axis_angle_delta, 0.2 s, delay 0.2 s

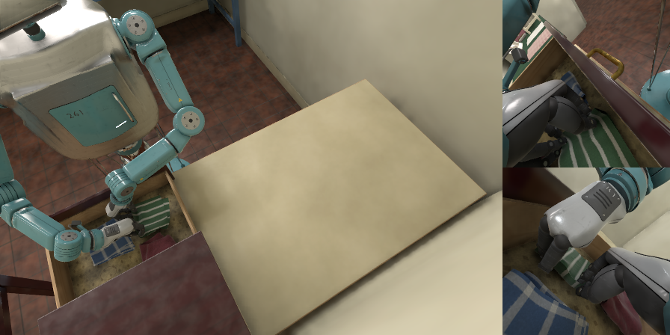R 442 -74 47, 0 23 -97, 1 97 23, 0, tips 14 35 124, 22 48 125, 4 50 125. L 357 -72 47, 0 23 -97, 1 97 23, 0, tips 14 -36 125, 21 -50 125, 4 -51 125. Base. Camera 879 178 1005, -42 20 -89, 50 87 -3

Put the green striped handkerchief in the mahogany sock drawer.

right position: 0.0 -0.4 -0.3; rotation: -0.99 -0.06 0.16 0.3; thumb: 0.2 1.4 -0.5; index: -0.1 -0.5 -0.2; middle: 0.0 -0.2 -0.2
left position: 0.0 -0.5 -0.3; rotation: -0.31 -0.95 0.10 0.3; thumb: 0.2 -1.5 -0.5; index: 0.0 0.7 -0.3; middle: 0.1 0.2 -0.2
base: 0.0 0.0 0.0
